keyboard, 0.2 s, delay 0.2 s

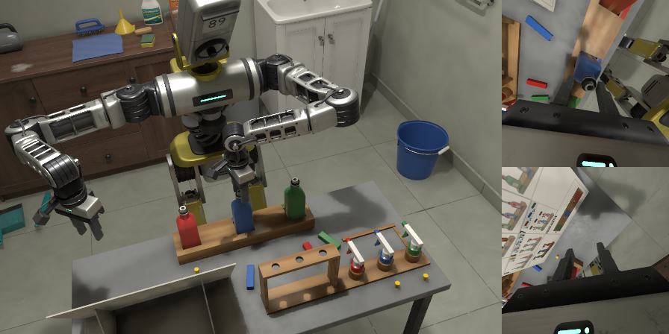R -456 833 711, 1 100 0, -92 1 39, 42. L -87 912 903, 0 100 0, -46 0 89, 42. Base. Camera 1101, -4 67 74, 100 6 0

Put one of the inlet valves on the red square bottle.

R> d38 f36 w8 x1 L> d24 r24 w4
